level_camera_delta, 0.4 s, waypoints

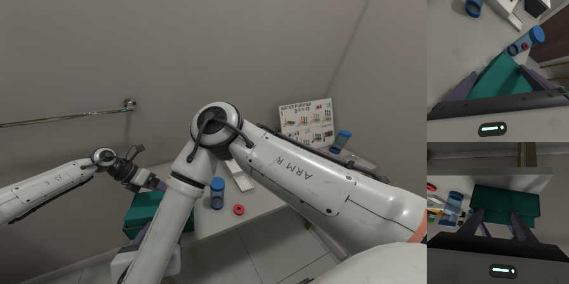R -152 464 211, -12 62 78, -99 0 -15, 80. L -158 478 330, 63 77 10, 70 -51 -49, 126. Base. Camera 562, 0 58 82, 100 0 0

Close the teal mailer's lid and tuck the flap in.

R504492490500500500500 L500509497500502508499 B500500500
